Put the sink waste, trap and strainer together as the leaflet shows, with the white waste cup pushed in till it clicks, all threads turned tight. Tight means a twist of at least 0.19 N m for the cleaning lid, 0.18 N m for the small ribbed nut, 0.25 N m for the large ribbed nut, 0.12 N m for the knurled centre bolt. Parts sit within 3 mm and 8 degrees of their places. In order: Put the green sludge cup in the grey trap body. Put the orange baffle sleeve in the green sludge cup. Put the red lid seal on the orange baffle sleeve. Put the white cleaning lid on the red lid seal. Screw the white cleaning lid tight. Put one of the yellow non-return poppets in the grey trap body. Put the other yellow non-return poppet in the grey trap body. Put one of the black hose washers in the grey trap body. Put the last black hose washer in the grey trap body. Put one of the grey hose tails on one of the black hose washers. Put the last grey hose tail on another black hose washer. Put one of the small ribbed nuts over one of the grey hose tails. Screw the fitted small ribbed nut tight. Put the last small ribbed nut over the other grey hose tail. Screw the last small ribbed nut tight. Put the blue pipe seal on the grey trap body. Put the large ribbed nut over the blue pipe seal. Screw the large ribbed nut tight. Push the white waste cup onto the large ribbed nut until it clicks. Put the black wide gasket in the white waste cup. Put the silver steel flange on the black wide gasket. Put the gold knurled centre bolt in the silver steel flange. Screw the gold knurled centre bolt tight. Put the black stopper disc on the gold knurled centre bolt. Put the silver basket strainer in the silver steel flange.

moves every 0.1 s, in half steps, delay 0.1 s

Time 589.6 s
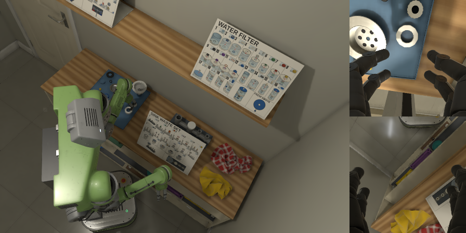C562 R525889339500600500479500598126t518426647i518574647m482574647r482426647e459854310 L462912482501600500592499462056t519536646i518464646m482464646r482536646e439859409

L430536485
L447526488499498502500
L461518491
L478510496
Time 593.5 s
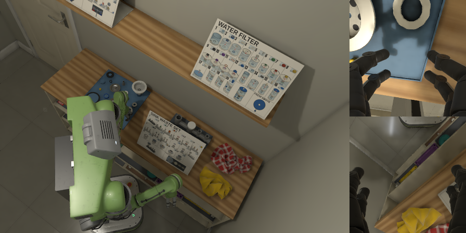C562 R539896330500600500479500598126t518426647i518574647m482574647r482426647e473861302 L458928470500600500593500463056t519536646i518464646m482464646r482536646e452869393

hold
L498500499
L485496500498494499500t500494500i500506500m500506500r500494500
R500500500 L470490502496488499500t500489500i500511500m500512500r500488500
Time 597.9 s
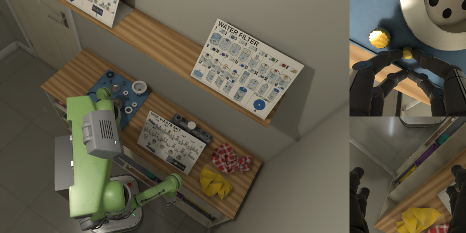C562 R539896330500600500479500598126t518426647i518574647m482574647r482426647e473861302 L430937472501599485600500507013t519514647i518485647m482493647r482507647e450871407

Li500506498
L498496499
L498488499
L504474501
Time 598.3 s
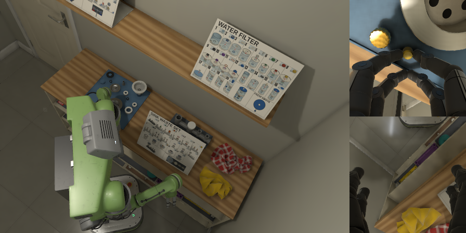C562 R539896330500600500479500598126t518426647i518574647m482574647r482426647e473861302 L430936472501599485600500507012t519514647i518486646m482494647r482506647e450871407

L512460503
L529452508
L550448514
L570448517500502500500
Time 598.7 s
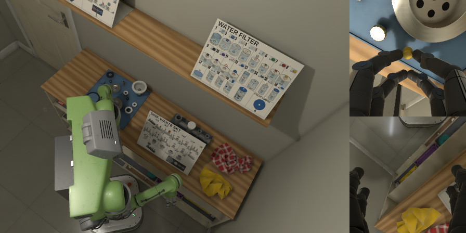C562 R539896330500600500479500598126t518426647i518574647m482574647r482426647e473861302 L436927474501599485600500507012t519514647i518486646m482494647r482506647e451867407

L583448521
L591450523501502498500
L593450524499504498500
L593452524
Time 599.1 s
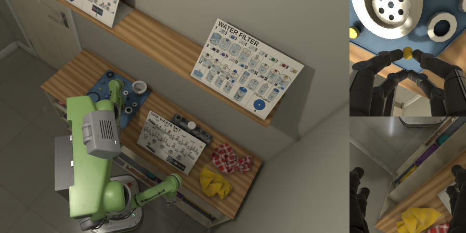C562 R539896330500600500479500598126t518426647i518574647m482574647r482426647e473861302 L453918478500599486600501505012t519514647i518486646m482494647r482506647e452864409

L593450524501502498500
L593450524501502498500e522484539
L593450524
L594450522501502498500
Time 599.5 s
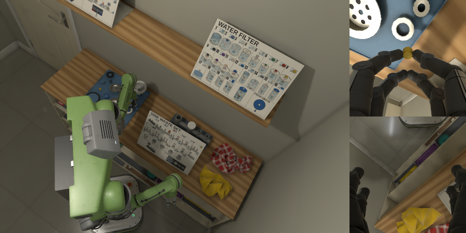C562 R539896330500600500479500598126t518426647i518574647m482574647r482426647e473862302 L475906484500599485600501503012t519514647i518486646m482494647r482506647e457858419

L595450518501504498500
L595452510
L595450501501502498500
L596456491501504498500
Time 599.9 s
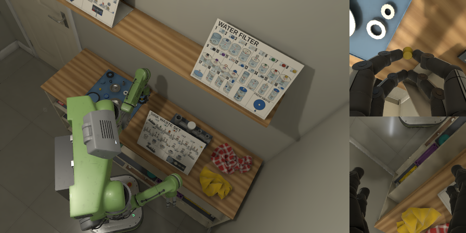C562 R539896330500600500479500598126t518426647i518574647m482574647r482426647e473861302 L496896486499599485600501501012t519514647i518486646m482494647r482506647e465851427

L597466479
L596480466501502498500
L597490456501502498500
L596498452501502498500
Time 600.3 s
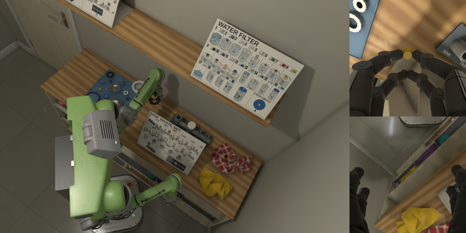C562 R539896330500600500479500598126t518426647i518574647m482574647r482426647e473861302 L517891480499599485600501499012t519514647i518486646m482494647r482506647e474848429

L594500451501504498500e541498495
L595500449e543494495
L595500449501502498500e545492496
Re500502500 L595502449501502498500e549486495
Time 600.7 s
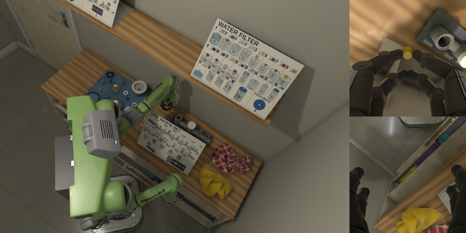C562 R539896330500600500479500598126t518426647i518574647m482574647r482426647e473861302 L538892470498599485600501496012t519514647i518486646m482494647r482506647e484847428

L595502449501502498500
L592510451501502498500e553496496
L592520453501504496500e555504496
L589530454
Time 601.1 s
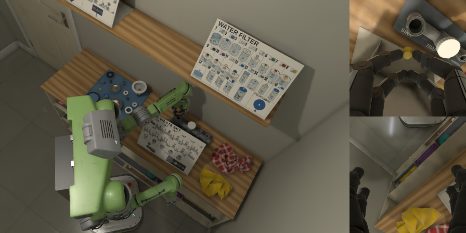C562 R539896330500600500479500598126t518426647i518574647m482574647r482426647e473862302 L556893461497599485600502495012t519514647i518486646m482494647r482506647e493845427

L587538454501502496500
L587542455501502496500
L585546455499502498500
L582544458499502496500
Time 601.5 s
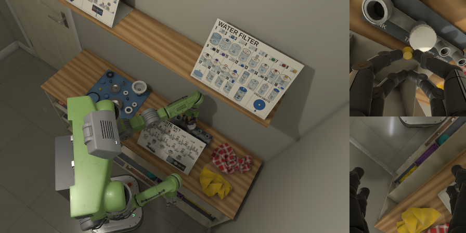C562 R539896330500600500479500598126t518426647i518574647m482574647r482426647e473862302 L578903450497599485600502492012t519514647i518486646m482494647r482506647e510847426

L577542461501502496500
L568536465501502496500
L555530472501502496500
L538524481
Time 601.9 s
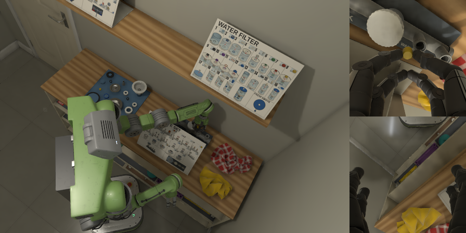C562 R539896330500600500479500598126t518426647i518574647m482574647r482426647e473861302 L591911443497599485600502490012t519514647i518486646m482494647r482506647e520844425

L522520489
L507512496501500496500
L500504500
hold
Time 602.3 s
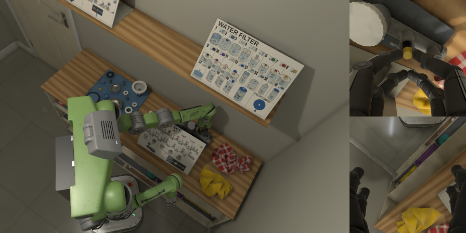C562 R539896330500600500479500598126t518426647i518574647m482574647r482426647e473861302 L596914441498599485599501490012t519514647i518486646m482494647r482506647e525840424

hold
hold
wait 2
L494498498
hold
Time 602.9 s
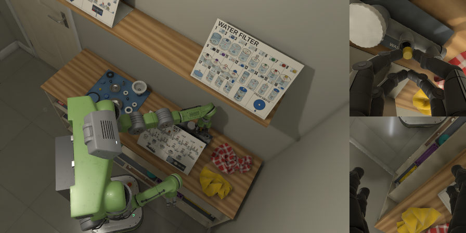C562 R539896330500600500479500598126t518426647i518574647m482574647r482426647e473861302 L596914441498599485600500490012t519514647i518486646m482494647r482506647e525841424

hold
hold
L496502499
L496506499
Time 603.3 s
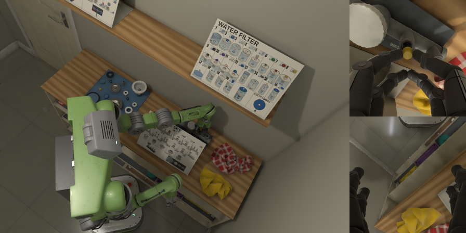C562 R539896330500600500479500598126t518426647i518574647m482574647r482426647e473861302 L596915441498599485600500490012t519514647i518486646m482494647r482506647e525841424

L496512499499500498500
L496514499
L494512498
L496504499
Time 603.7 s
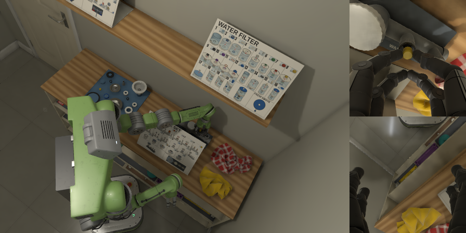C562 R539896330500600500479500598126t518426647i518574647m482574647r482426647e473861302 L596918441499599484599499490012t519514647i518486646m482494647r482506647e524842425

L497502497
hold
hold
L497498497
hold
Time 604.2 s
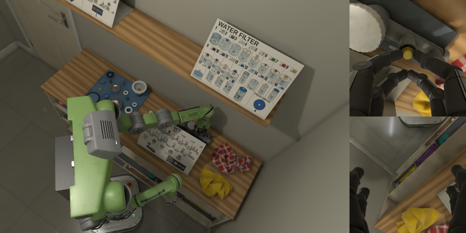C562 R539896330500600500479500598126t518426647i518574647m482574647r482426647e473861302 L595918441499599485600499490012t519514647i518486646m482494647r482506647e524842424

hold
L496500499
hold
hold
L496498499
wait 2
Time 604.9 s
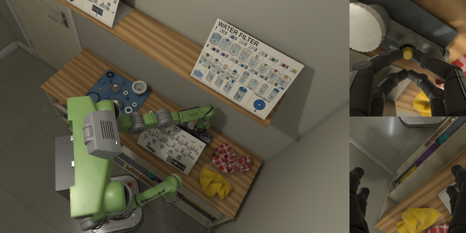C562 R539896330500600500479500598126t518426647i518574647m482574647r482426647e473861302 L595918441499599485599499490012t519514647i518486646m482494647r482506647e524842424

L496500499
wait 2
Lt500498500i500502500m500504499r500496499
L496500499500498500500t500499500i500500501m500501500r500499500
Lt500501500i500499500m500499500r500501500
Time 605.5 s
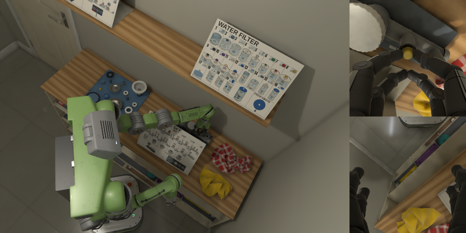C562 R539896330500600500479500598126t518426647i518574647m482574647r482426647e473861302 L595918441499599485600499490012t519514647i518486646m482494647r482506647e524843424

L496498499500502500500t500501499i500498500m500498499r500502499
L494494498t500502499i500497500m500498499r500502499
L496486499t500503499i500496500m500497499r500503499
L496476499t500505500i500494500m500491500r500509500
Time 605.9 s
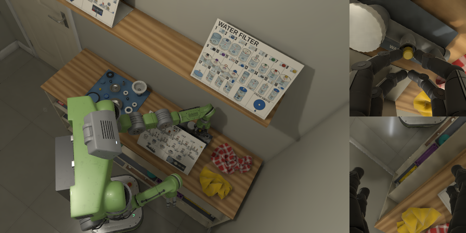C562 R539896330500600500479500598126t518426647i518574647m482574647r482426647e473861302 L595917441499599485599499490016t519516646i518484646m482492647r482508647e524843424

L496470499t500502500i500496500m500490500r500510500
L497480497i500499500m500492500r500508500
Lt500498500i500502500r500504500
Lt500499500
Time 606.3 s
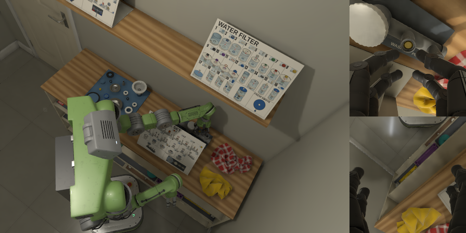C562 R539896330500600500479500598126t518426647i518574647m482574647r482426647e473861302 L595913441499599485599499490023t519519646i518480646m482483647r482517647e523842424

hold
L496496501t500504500i500497500m500497500r500504500
L484490504500498500500t500505500i500495500m500495500r500505500
L472482511500496500500
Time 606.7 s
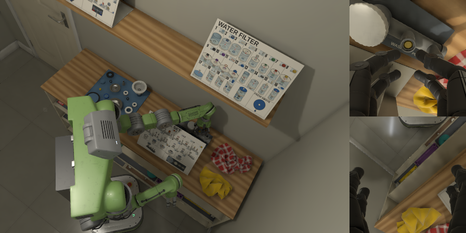C562 R539896330500600500479500598126t518426647i518574647m482574647r482426647e473861302 L594913441499599485600499490026t519521646i518480646m482480647r482521647e522843424

L458476517502494501500
L446468524502492501500
L429458532501490502500
L419452538501488504500
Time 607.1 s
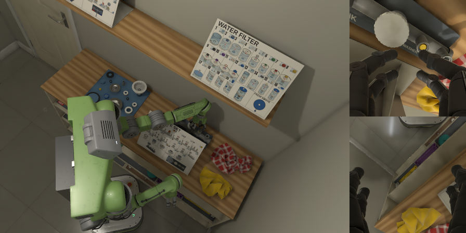C562 R539896330500600500479500598126t518426647i518574647m482574647r482426647e473861302 L586907446500599486600499495030t519523646i518477646m482477647r482523647e515848424

L414448541501488504500
L412450542501486504500
L410454542501486504500
L409462543503486505500
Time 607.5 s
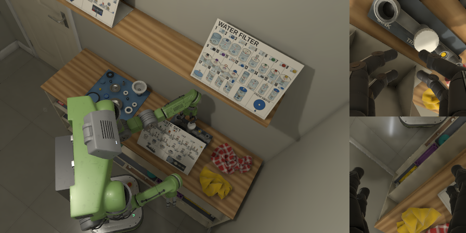C562 R539896330500600500479500598126t518426647i518574647m482574647r482426647e473861302 L565896456501599487600500506030t519523646i518477646m482477647r482523647e499849426

L406472547503486505500
L402484548501486504500
L400492547501486504500
L400496547501486504500
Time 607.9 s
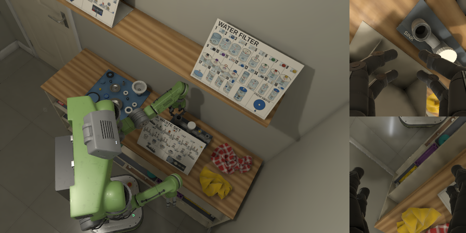C562 R539896330500600500479500598126t518426647i518574647m482574647r482426647e473861302 L545892466501599489599501517030t519523646i518477646m482477647r482523647e486848426

L402498548503486505500
L402498548503486505500
L400496547503486505500
L400498547501486504500e462502504
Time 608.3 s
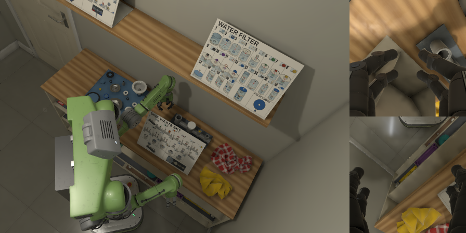C562 R539896330500600500479500598126t518426647i518574647m482574647r482426647e473861302 L524891476501600491596502527030t519523646i518477646m482477647r482523647e475848425

L400502547501486502500e465512507
Re500498500 L400506547501486502500e467516507
L402516546503486503500
L403526542503486503500
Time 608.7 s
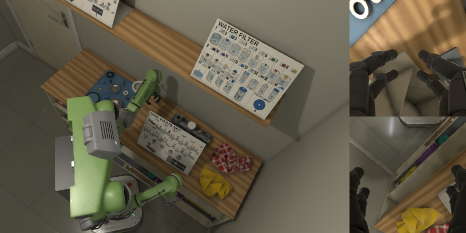C562 R539896330500600500479500598126t518426647i518574647m482574647r482426647e473861302 L504892486501600492593502537030t519523646i518477646m482477647r482523647e468851426

L406532540503486503500
L406536540503486503500
L406536540501486502500
L405536542503486503500
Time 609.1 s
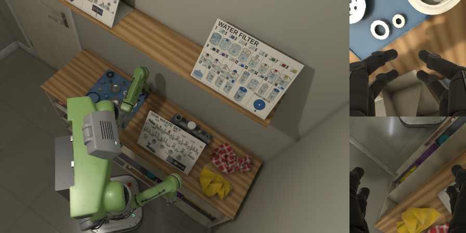C562 R539896330500600500479500598126t518426647i518574647m482574647r482426647e473861302 L484900496500600493588503547030t519523646i518477646m482477647r482523647e461856428

L406536540503486503500e475514516
L406536540504486501500
L406538539504484501500
L408538539504484501500
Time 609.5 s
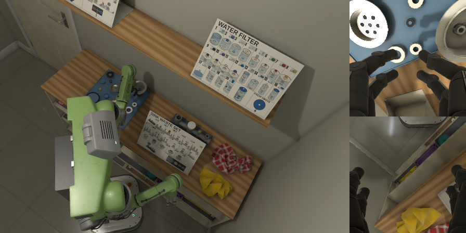C562 R539896330500600500479500598126t518426647i518574647m482574647r482426647e473861302 L466907504501600495583503555030t519523646i518477646m482477647r482523647e457858431

L408540539504486501500
L410540540506486502500
L410542540506486502500
L408542539504486501500
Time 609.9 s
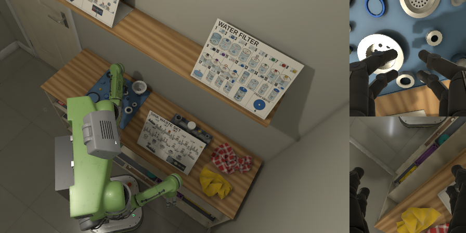C562 R539896330500600500479500598126t518426647i518574647m482574647r482426647e473861302 L445917514501600497576502565030t519523646i518477646m482477647r482523647e449863439

L408540539504486501500
L408540539506486502500
L413538536506486502500
L420536534504486501500
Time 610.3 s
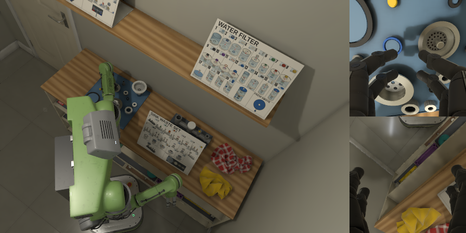C562 R539896330500600500479500598126t518426647i518574647m482574647r482426647e473861302 L425927522501600498569501573030t519523646i518477646m482477647r482523647e441863448

L434530529504488501500
L447522525504490501500
L462514517504494501500
L476508510503496503500
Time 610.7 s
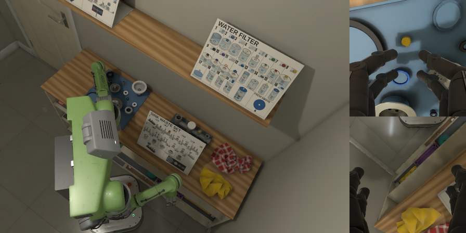C562 R539896330500600500479500598126t518426647i518574647m482574647r482426647e473861302 L414932527501600499564500577030t519523646i518477646m482477647r482523647e436861454

L489504503
hold
hold
hold
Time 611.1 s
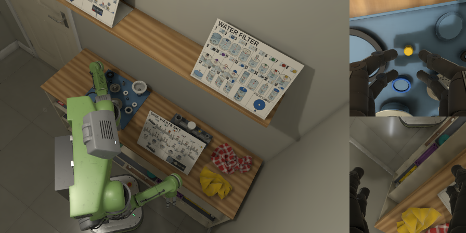C562 R539896330500600500479500598126t518426647i518574647m482574647r482426647e473861302 L412933528500600500563500578030t519523646i518477646m482477647r482523647e435861455

hold
hold
L502498499
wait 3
L501508496501500498500t500496500i500504500m500505500r500495500
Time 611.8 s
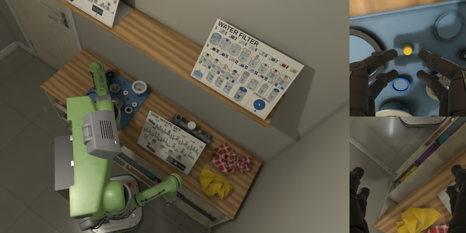C562 R539896330500600500479500598126t518426647i518574647m482574647r482426647e473861302 L412933528500600500563500578030t519523646i518477646m482477647r482523647e435861455

L501518496
L499520496t500496500i500504500m500505500r500495500
L501518498t500496500i500504500m500505500r500495500
L501510498t500496500i500504500m500505500r500495500
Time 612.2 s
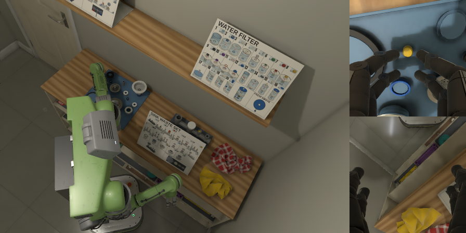C562 R539896330500600500479500598126t518426647i518574647m482574647r482426647e473861302 L412936528500600500563500578023t519519646i518480646m482481647r482519647e435862455

L501504498t500496500i500504500m500505500r500495500
Lt500496500i500504500m500505500r500495500
Lt500496500i500504500m500505500r500495500
Lt500496500i500504500m500505500r500495500
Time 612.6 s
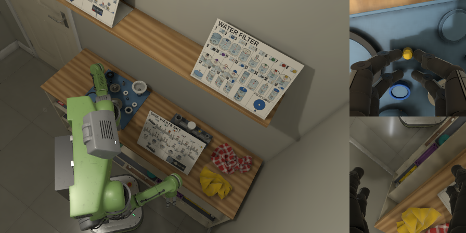C562 R539896330500600500479500598126t518426647i518574647m482574647r482426647e473861302 L412938528500600500563500578014t519514646i518484646m482487647r482513647e435862455

Lt500501500i500499500m500505500r500495500
Li500499500m500505500r500495500
Lt500499500i500502500r500497500
Lt500494499i500507498m500504498r500496498
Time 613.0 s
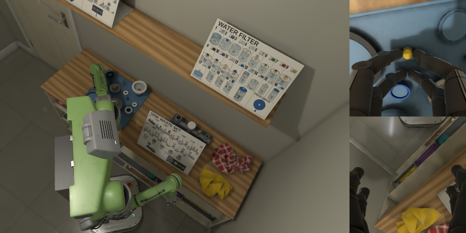C562 R539896330500600500479500598126t518426647i518574647m482574647r482426647e473861302 L412938528500600500563500578015t519515647i518484647m482492647r482507647e435862455

hold
Lt500494498i500507497m500504497r500495497
Li500507498m500504498r500496498
hold
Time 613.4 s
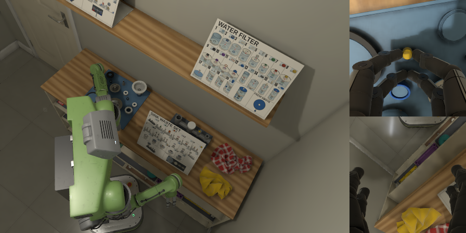C562 R539896330500600500479500598126t518426647i518574647m482574647r482426647e473861302 L412938528500600500563500578012t519513647i518485647m482493646r482506646e435862455

L499492498
L501484496
L510472494
L522464489
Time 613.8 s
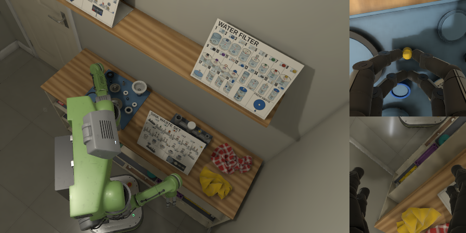C562 R539896330500600500479500598126t518426647i518574647m482574647r482426647e473861302 L413936528500600500563500578012t519513647i518485647m482493646r482506646e435862454

L539460480
L553462473
L557466472
L551472474
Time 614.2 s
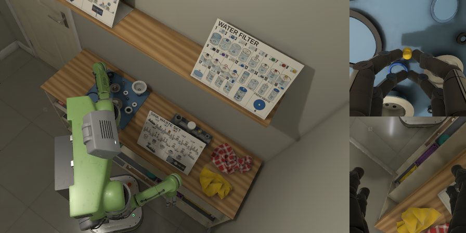C562 R539896330500600500479500598126t518426647i518574647m482574647r482426647e473861302 L420929525500600501563499578012t519513647i518485647m482493646r482506646e439863449

L541480480
L528484487
L515492492
hold
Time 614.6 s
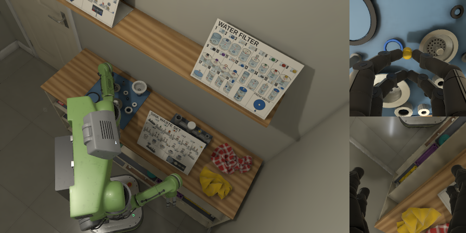C562 R539896330500600500479500598126t518426647i518574647m482574647r482426647e473861302 L429924520500600501563499578012t519513647i518485647m482493646r482506646e444865444

L501498498
hold
B501499500
B505492500
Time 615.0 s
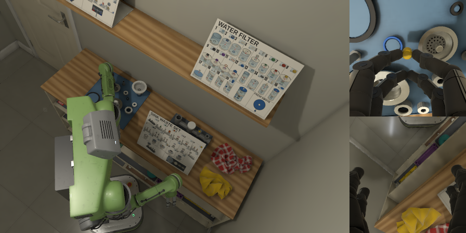C562 R539896330500600500479500598126t518426647i518574647m482574647r482426647e473861302 L430924520500600500563500578012t519513647i518485647m482493646r482506646e444865444

B512479500
B519465499
B523456499
B525453499
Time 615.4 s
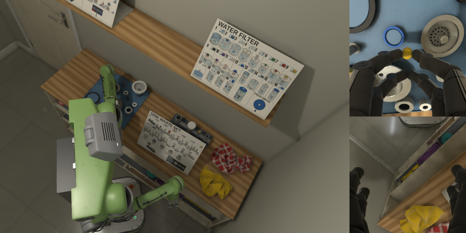C562 R545895322501600499479501598126t518426647i518574647m482574647r482426647e482861290 L437924512501600500563500578012t519513647i518485647m482493646r482506646e454865432

B524456500
B520464500
B512478500
hold
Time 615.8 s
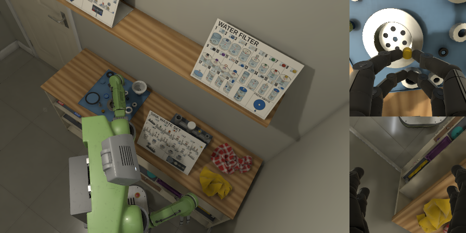C562 R561897305499600501479499598126t518426647i518574647m482574647r482426647e494861277 L452923495500600501563500578012t519513647i518485647m482493646r482506646e465864420

hold
hold
hold
hold
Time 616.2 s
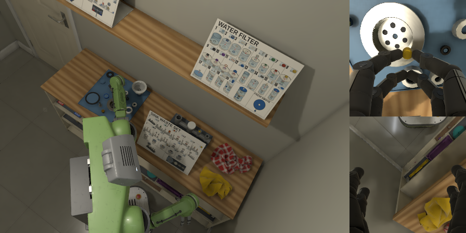C562 R559896307500600500479500598126t518426647i518574647m482574647r482426647e493861277 L450924497501600500563500578012t519513647i518485647m482493646r482506646e465864420

hold
hold
hold
hold
